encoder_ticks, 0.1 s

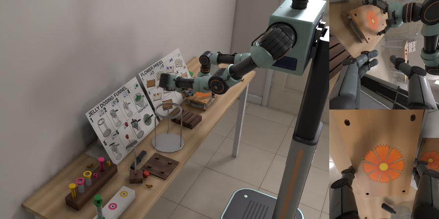R joints 23 -2 57 -2 -79 2, 541 -219 64, 3 0 -100, 100 -1 3, 125, tips 0 -72 146, 12 70 147, -12 70 147. L joints 36 -7 41 52 -98 61, 509 -18 210, -32 -81 -49, -34 -38 86, 25, tips 0 22 145, 12 -20 146, -12 -21 146. Torso joints 914. Base. Camera -184 1579 1229, 40 -73 -56, -87 -49 1
2314,2025,2699,2028,1153,2066,125,0,-72,146,12,70,147,-12,70,147,2458,1974,2516,2642,933,2739,25,0,22,145,12,-20,146,-12,-21,146,914,0,0,2048

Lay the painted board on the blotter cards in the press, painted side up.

2314,2025,2697,2029,1155,2066,111,0,-52,150,12,55,151,-12,55,151,2458,1974,2517,2642,933,2739,26,0,22,145,12,-20,146,-12,-21,146,914,0,0,2048
